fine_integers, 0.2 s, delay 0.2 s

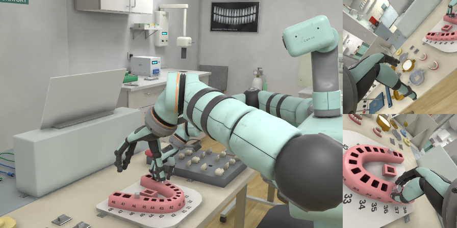R 547 -34 61, 0 1 -100, 66 75 1, 24, tips 13 21 104, 20 57 105, 6 58 105. L 348 371 267, 0 0 -100, -100 0 0, 81, tips 13 10 103, 18 -89 104, 3 -90 105. Base. Camera -63 947 556, 50 -84 -23, -86 -52 2
54714,-3373,6124,-11008,-29384,-143,2437,1282,2062,10412,1973,5722,10522,574,5796,10505,34765,37108,26708,-22210,22211,-23,8060,1268,1032,10331,1782,-8904,10426,344,-8953,10525,0,0,0

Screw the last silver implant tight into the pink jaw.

54914,-3364,6190,2178,-31395,-316,1544,1282,2462,10412,1973,5222,10522,575,5188,10511,34785,37078,26700,-22214,22217,-20,8060,1268,1032,10331,1784,-8904,10426,344,-8953,10525,-3,0,-1
